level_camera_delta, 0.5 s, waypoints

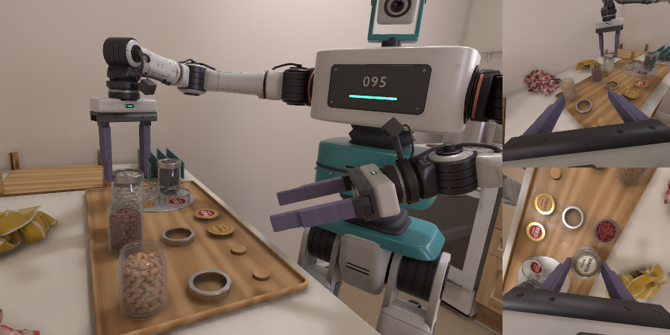R -272 202 706, 0 100 0, -71 0 -70, 72. L 63 189 497, -93 34 15, 16 0 99, 104. Base. Camera 348, 1 24 97, 100 -6 0

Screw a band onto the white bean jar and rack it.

R540484504499373500483 L440518566500504501500 B500500500
